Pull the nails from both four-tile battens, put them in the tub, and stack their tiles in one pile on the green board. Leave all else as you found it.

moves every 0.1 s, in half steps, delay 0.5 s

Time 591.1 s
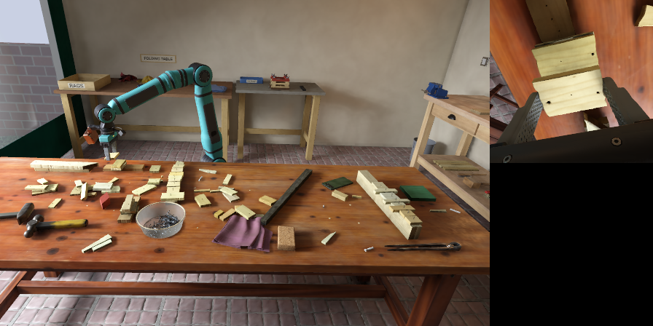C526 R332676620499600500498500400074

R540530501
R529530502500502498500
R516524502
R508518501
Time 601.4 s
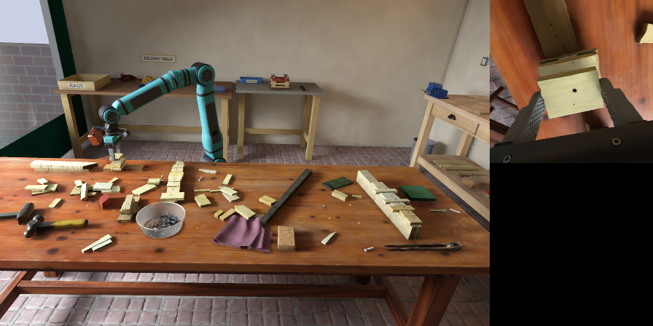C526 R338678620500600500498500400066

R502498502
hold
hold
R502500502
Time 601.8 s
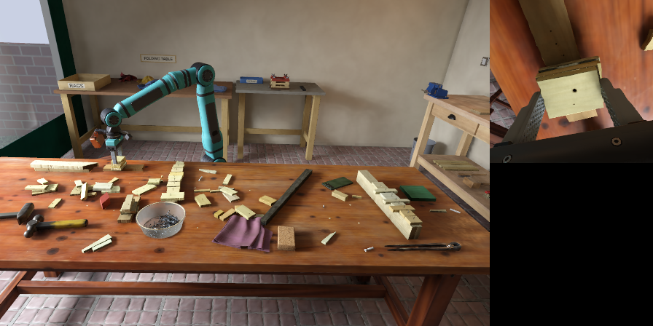C526 R339681619500600500498500400066

R502502502
R502504502500502500500
hold
R502504502
hold
hold
R502498502
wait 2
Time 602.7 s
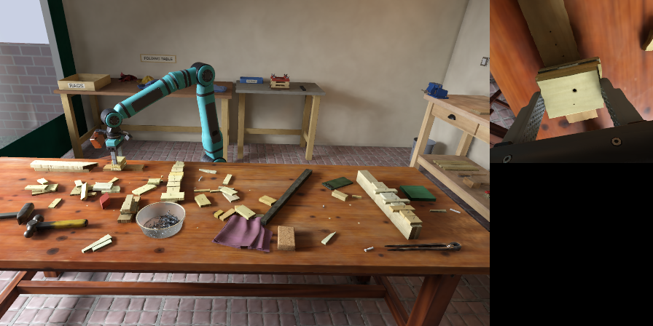C526 R340681619500600500498500400066

hold
R502498502
hold
hold
hold
R502498502500500500535
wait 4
R500496502
hold
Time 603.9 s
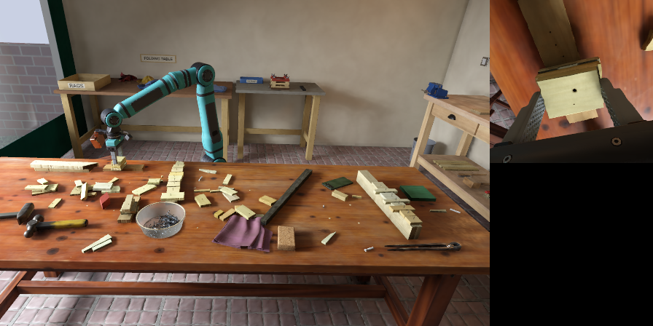C526 R340681619500600500498500400070

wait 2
R502518502
R502538502498498500500
R502550502
R500546502
R500532502
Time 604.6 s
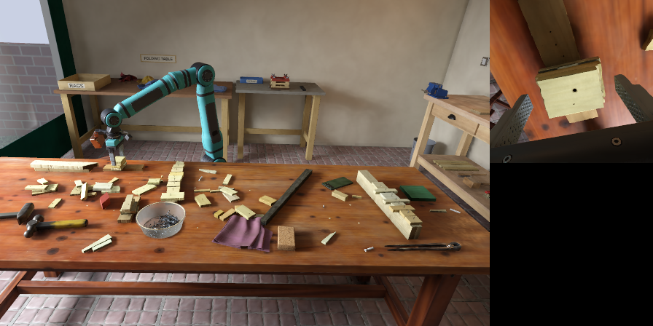C526 R340681619500600500498500400101

R500518502
R502508500
hold
hold
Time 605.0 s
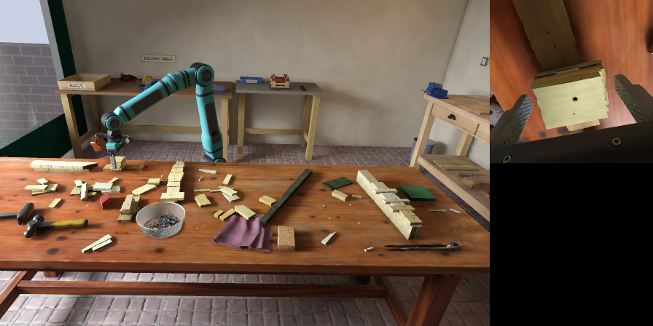C526 R340688619500600500498500400101

R502498502500500500460
R502498502500500500460
R502498502500500500460
R502498502500500500490
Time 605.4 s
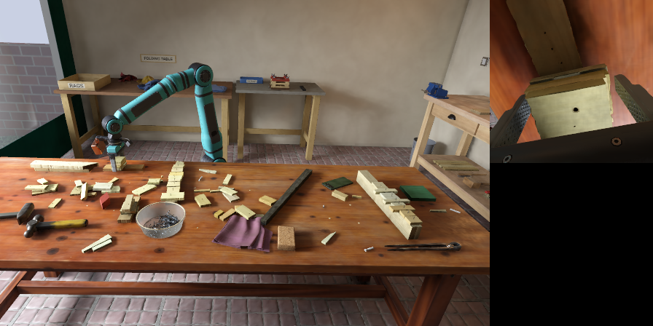C526 R339691619500600500498500400101

R502498502500500500490
R502498502500500500490
hold
hold
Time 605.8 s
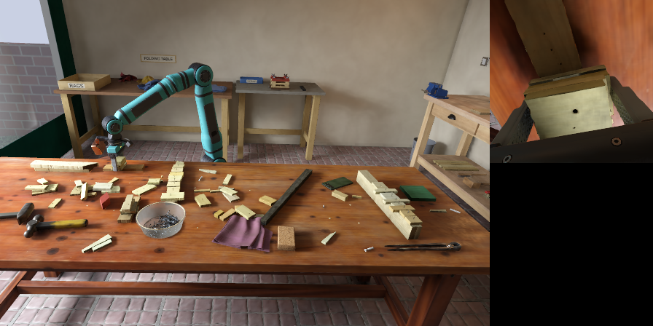C526 R339691619500600500498500400082

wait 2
R500484502
R503470504
R504456501500500502500
R508446499
R513438492
R520430485
R526422480
R531416478
R531422478
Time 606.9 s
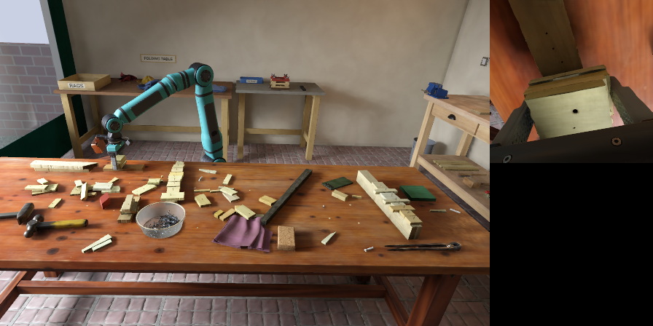C526 R340688619500600500498500400082

R528432480
R520450485
R515464490
R509478495
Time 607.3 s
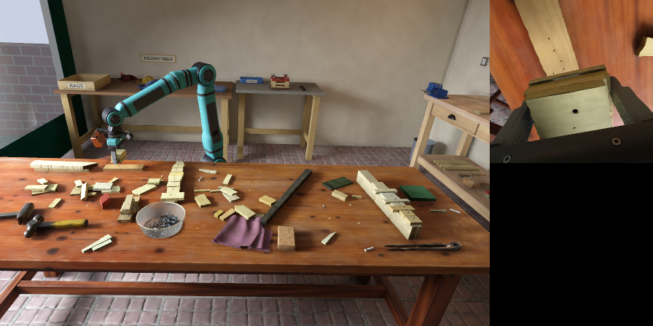C526 R342676617499600500498500400082

hold
hold
hold
B500501500
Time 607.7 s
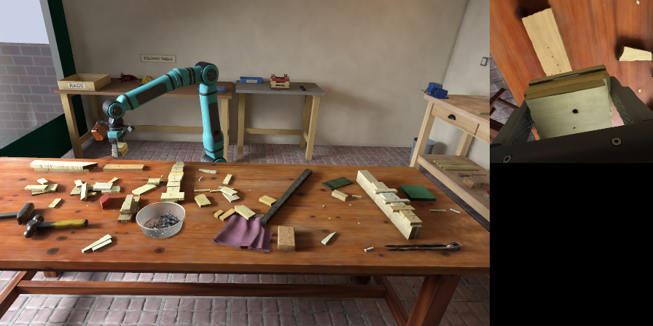C526 R346667614499600500498500400082

B500508500
B501520500
B501535500
B501548500
B501557499
